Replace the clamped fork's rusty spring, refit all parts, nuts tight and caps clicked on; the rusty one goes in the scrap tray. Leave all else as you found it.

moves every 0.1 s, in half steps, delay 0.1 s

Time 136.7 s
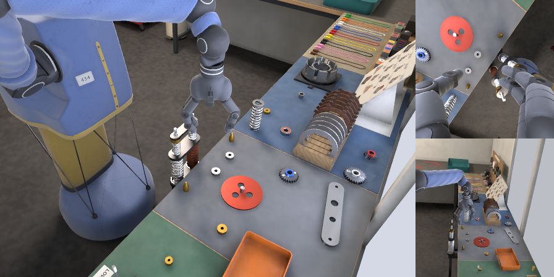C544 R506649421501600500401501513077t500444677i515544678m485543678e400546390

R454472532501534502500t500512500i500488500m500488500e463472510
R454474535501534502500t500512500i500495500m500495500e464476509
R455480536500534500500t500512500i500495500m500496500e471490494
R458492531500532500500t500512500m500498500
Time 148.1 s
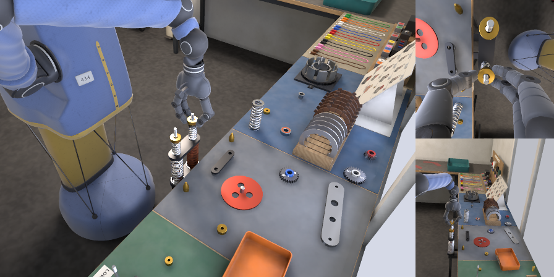C544 R495660441500600500418500557026t500476676i515524678m485524678e401550387

R510424500500502500500e483468528
R520430497498506501500
R542466493498512501500
R563510488500518500500
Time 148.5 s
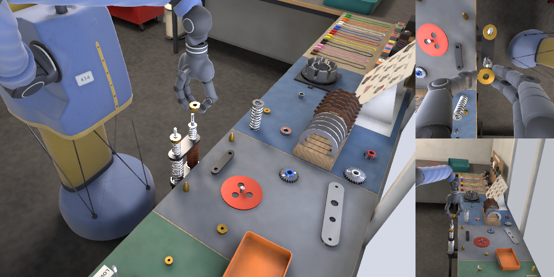C544 R498645441500600500419500559026t500476676i515524678m485524678e398543393

R576542481500520500500
R579552479499520498500e569538509
R574560482499520498500e568540507
R566566485499520498500
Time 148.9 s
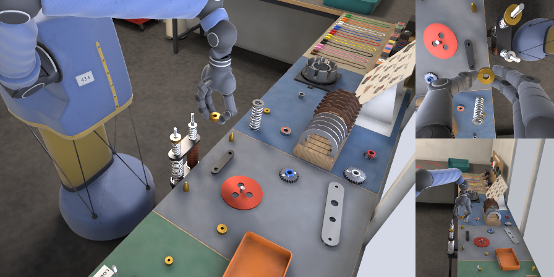C544 R515655436499600500429499571026t500476676i515524678m485524678e411548396

R556578488499516498500
R544586492499512498500
R529588496499508498500e542556483
R516584498499506498500e531548482
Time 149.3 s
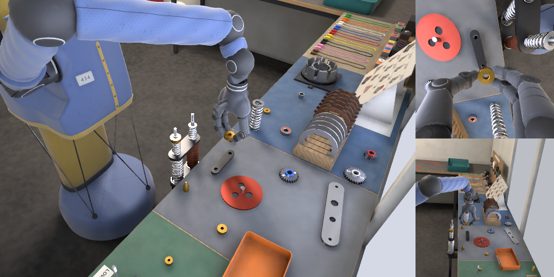C544 R526673433499600500438499578026t500476676i515524678m485524678e425559395

R506564501e520540483
R500544503e512530486
R497522502e504516489
hold
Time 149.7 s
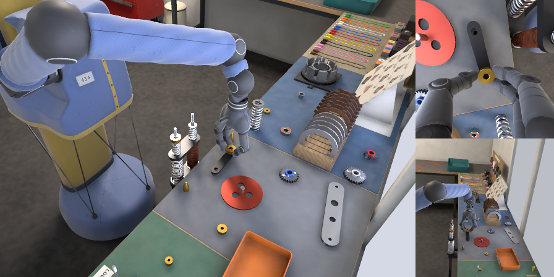C544 R528686433499600500439500579026t500476676i515524678m485524678e430567393

R500496503
hold
hold
hold
R500498503
